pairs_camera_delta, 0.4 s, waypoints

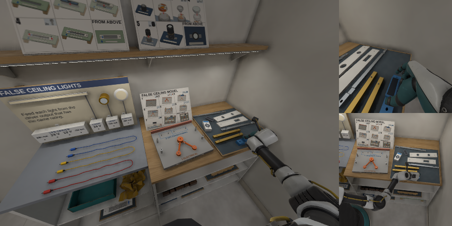R 557 159 788, -17 35 92, 95 -18 25, 51, tips 15 2 125, 15 92 126, 6 44 74, -10 41 66, -21 39 60. Base. Camera 1469, 1 -81 -59

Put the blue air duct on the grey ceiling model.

position x=+0 y=+19 z=+14 grip=+1 thumb thumb_x=+0 thumb_y=-1 thumb_z=+0 index index_x=+0 index_y=+0 index_z=+0 middle middle_x=+0 middle_y=+0 middle_z=-1 little little_x=+0 little_y=+0 little_z=+0 | base forward=+0 left=+0 turn_left=+0.0
